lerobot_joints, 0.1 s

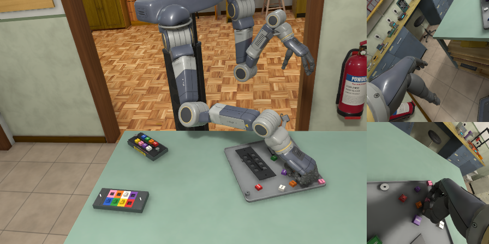R joints 32 43 -37 63 32 -62 -12, 641 -276 4, 0 0 -100, 98 19 0, 3, tips 18 33 106, 18 59 108, 6 44 69, -10 41 62, -21 40 56. L joints -23 11 26 138 -3 -111 -6, 371 200 138, 0 0 -100, -100 0 0, 96, tips 15 12 123, 21 -106 124, 4 -106 125, -13 -107 122, -28 -104 102. Torso joints 558. Base. Camera 940 -1014 775, -62 56 -55, 72 68 -12
{"right_j1.pos": 32.5, "right_j2.pos": 43.1, "right_j3.pos": -37.3, "right_j4.pos": 63.0, "right_j5.pos": 31.8, "right_j6.pos": -62.2, "right_j7.pos": -11.8, "right_grip.pos": 3, "right_thumb_x.pos": 18.1, "right_thumb_y.pos": 33.1, "right_thumb_z.pos": 106.2, "right_index_x.pos": 18.2, "right_index_y.pos": 58.8, "right_index_z.pos": 108.0, "right_middle_x.pos": 6.4, "right_middle_y.pos": 43.7, "right_middle_z.pos": 69.4, "right_ring_x.pos": -9.7, "right_ring_y.pos": 40.7, "right_ring_z.pos": 61.7, "right_little_x.pos": -21.0, "right_little_y.pos": 40.4, "right_little_z.pos": 56.2, "left_j1.pos": -23.1, "left_j2.pos": 11.5, "left_j3.pos": 26.2, "left_j4.pos": 137.9, "left_j5.pos": -2.7, "left_j6.pos": -111.2, "left_j7.pos": -6.2, "left_grip.pos": 100, "left_thumb_x.pos": 15.1, "left_thumb_y.pos": 12.0, "left_thumb_z.pos": 123.1, "left_index_x.pos": 21.1, "left_index_y.pos": -105.7, "left_index_z.pos": 124.2, "left_middle_x.pos": 4.0, "left_middle_y.pos": -106.2, "left_middle_z.pos": 125.3, "left_ring_x.pos": -12.5, "left_ring_y.pos": -106.9, "left_ring_z.pos": 121.6, "left_little_x.pos": -28.1, "left_little_y.pos": -104.4, "left_little_z.pos": 102.2, "t1.pos": 558.1, "forward.pos": 0.0, "left.pos": 0.0, "turn_left.pos": 0.0}

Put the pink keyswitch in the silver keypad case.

{"right_j1.pos": 32.5, "right_j2.pos": 43.1, "right_j3.pos": -37.3, "right_j4.pos": 63.0, "right_j5.pos": 31.8, "right_j6.pos": -62.1, "right_j7.pos": -11.8, "right_grip.pos": 0, "right_thumb_x.pos": 18.4, "right_thumb_y.pos": 38.7, "right_thumb_z.pos": 103.2, "right_index_x.pos": 19.2, "right_index_y.pos": 52.1, "right_index_z.pos": 104.8, "right_middle_x.pos": 6.4, "right_middle_y.pos": 43.7, "right_middle_z.pos": 66.4, "right_ring_x.pos": -9.7, "right_ring_y.pos": 40.7, "right_ring_z.pos": 58.8, "right_little_x.pos": -20.5, "right_little_y.pos": 40.0, "right_little_z.pos": 54.8, "left_j1.pos": -23.1, "left_j2.pos": 11.5, "left_j3.pos": 26.2, "left_j4.pos": 137.9, "left_j5.pos": -2.7, "left_j6.pos": -111.2, "left_j7.pos": -6.2, "left_grip.pos": 100, "left_thumb_x.pos": 15.1, "left_thumb_y.pos": 12.0, "left_thumb_z.pos": 123.1, "left_index_x.pos": 21.1, "left_index_y.pos": -105.7, "left_index_z.pos": 124.2, "left_middle_x.pos": 4.0, "left_middle_y.pos": -106.2, "left_middle_z.pos": 125.3, "left_ring_x.pos": -12.5, "left_ring_y.pos": -106.9, "left_ring_z.pos": 121.5, "left_little_x.pos": -28.1, "left_little_y.pos": -104.4, "left_little_z.pos": 102.2, "t1.pos": 558.0, "forward.pos": 0.0, "left.pos": 0.1, "turn_left.pos": 0.0}
